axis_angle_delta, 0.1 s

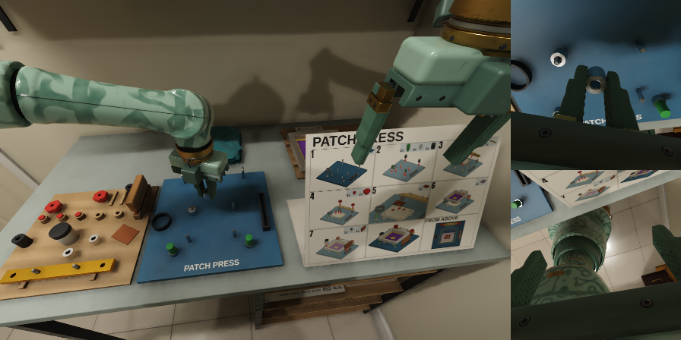R 374 -187 325, 0 -1 -100, 1 -100 1, 110. L 485 125 103, 0 1 -100, -25 -97 -1, 19. Base. Camera 175 2 490, 71 1 -71, 2 -100 0

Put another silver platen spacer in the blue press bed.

right position: 0.0 0.0 0.0; rotation: 0.99 0.13 0.01 0.1
left position: 0.8 -4.1 -1.0; rotation: -0.77 -0.64 -0.08 0.5; gripper: 1.3
base: 0.0 0.0 0.0
